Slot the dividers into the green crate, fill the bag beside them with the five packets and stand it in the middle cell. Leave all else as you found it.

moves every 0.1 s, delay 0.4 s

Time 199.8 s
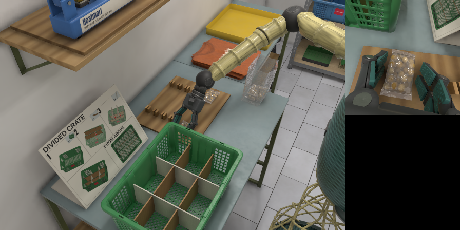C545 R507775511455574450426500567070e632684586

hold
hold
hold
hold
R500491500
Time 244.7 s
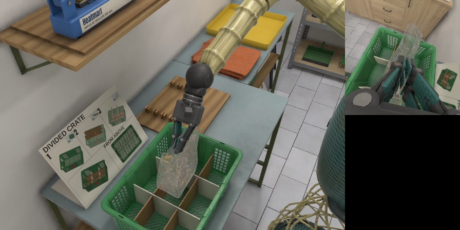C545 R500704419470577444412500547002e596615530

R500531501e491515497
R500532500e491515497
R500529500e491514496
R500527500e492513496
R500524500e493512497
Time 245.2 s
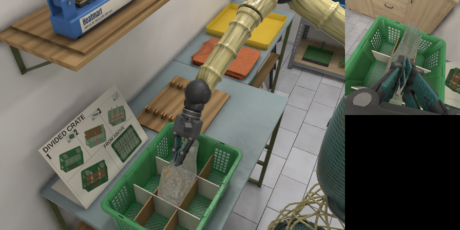C545 R500721419471577443411500546002e591623529

R500522500e494511497
R500513500e496506497
Re499501499
R500500500
hold
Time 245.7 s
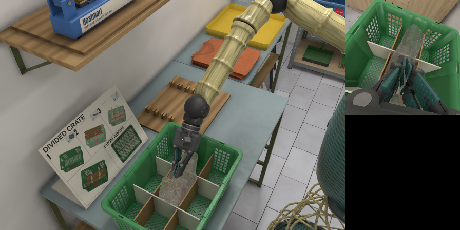C545 R500737419471577443411500546002e587631528

R500500500
hold
hold
hold
R500500500500500500540
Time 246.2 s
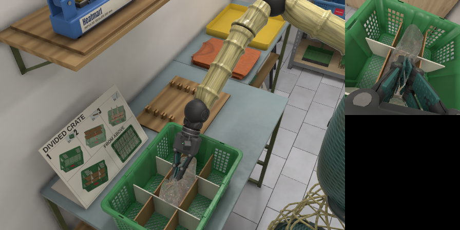C545 R500740419470577443411500546002e586633527

R500500500500500500540
R500500500500500500540
R500500500500500500540
R500500500500500500535
hold
hold
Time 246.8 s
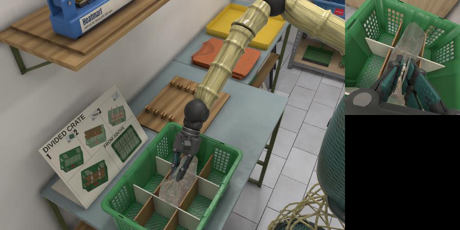C545 R500740419470577443411500546019e586633527

hold
R500499500
R501491501
R502479503500500500506e508487505
R504464507e514480509
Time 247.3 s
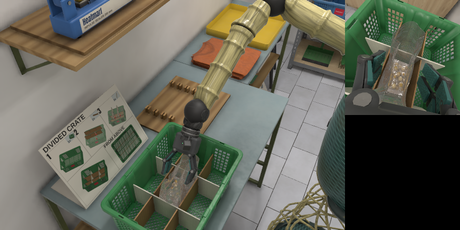C545 R500740419470577443411500546078e586633527

R506454509500500500521e519478514
R507449514e523478518
R509450517499500500517e525478519
R508457516
R507467512
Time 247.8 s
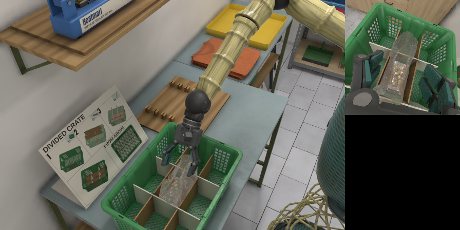C545 R501726422470577443411499546095e591625531

R504481506
R501493502
hold
hold
hold
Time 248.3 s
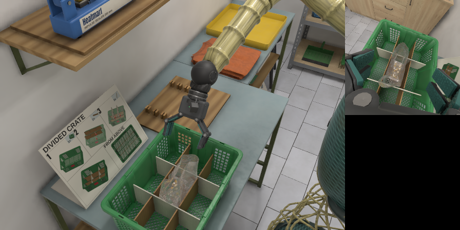C545 R505706429470576443411500546112e602616539

hold
hold
hold
hold
hold
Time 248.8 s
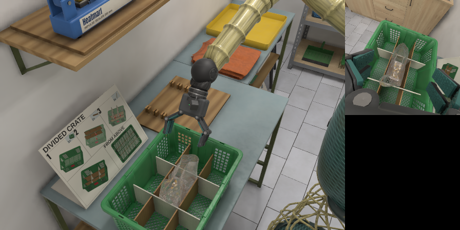C545 R505705429470576443411500546112e602616539

hold
hold
hold
hold
hold
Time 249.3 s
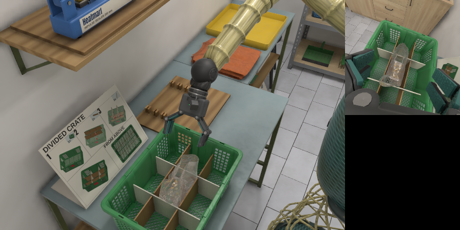C545 R505705429470576443411500546112e602616539

done
